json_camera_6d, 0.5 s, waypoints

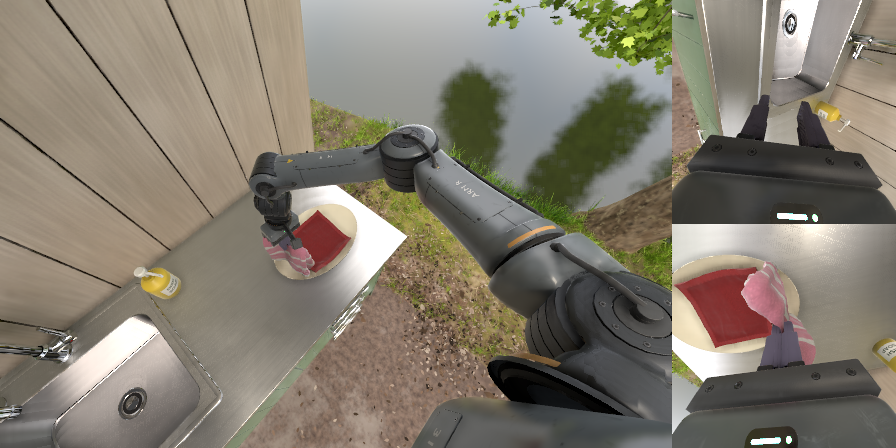R -154 59 801, -5 54 84, -69 59 -42, 4. L -371 550 585, -52 -6 85, -52 -77 -37, 41. Base. Camera 915, 0 -50 -87
{"right": {"position": [-0.154, 0.059, 0.801], "rotation": [0.724, 0.596, -0.346, -0.688, 0.590, -0.423], "gripper": 0.004}, "left": {"position": [-0.371, 0.550, 0.585], "rotation": [-0.678, 0.633, -0.375, -0.515, -0.772, -0.372], "gripper": 0.041}, "base": [0.000, 0.000, 0.000]}

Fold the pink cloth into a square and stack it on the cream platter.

{"right": {"position": [-0.101, 0.030, 0.884], "rotation": [0.724, 0.599, -0.342, -0.685, 0.566, -0.458], "gripper": 0.006}, "left": {"position": [-0.371, 0.550, 0.584], "rotation": [-0.677, 0.632, -0.376, -0.515, -0.773, -0.372], "gripper": 0.041}, "base": [0.000, 0.000, 0.000]}
